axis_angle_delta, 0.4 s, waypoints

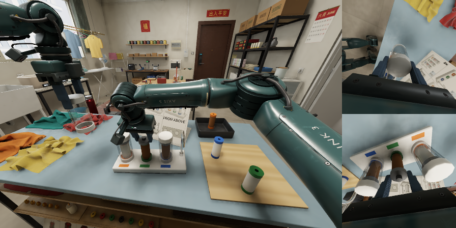R 483 66 138, 34 -7 -94, 20 98 0, 44. L 494 269 298, 0 0 -100, 100 -4 0, 55. Base. Head -5 28. Camera 120 -8 432, 88 -8 -46, -9 -100 0

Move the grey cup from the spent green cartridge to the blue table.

right position: -2.8 0.5 2.8; gripper: 3.4
left position: 0.0 0.0 0.0; gripper: 4.5
base: 0.0 0.0 0.0
